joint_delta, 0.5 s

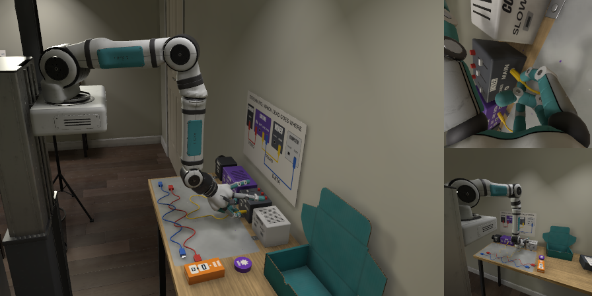R joints 18 75 106 -19 -49 -144, 610 -119 45, 74 1 -67, -54 59 -59, 89, tips 0 -124 124, 13 3 142, -12 -17 93, -1 13 142, -112 -36 130. Torso joints 947. Base. Camera 178 -1149 745, 30 88 -37, 95 -30 5

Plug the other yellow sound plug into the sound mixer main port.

R507511514500464487496t500499500i482500490m500500500r505483490l500500500 B501500500
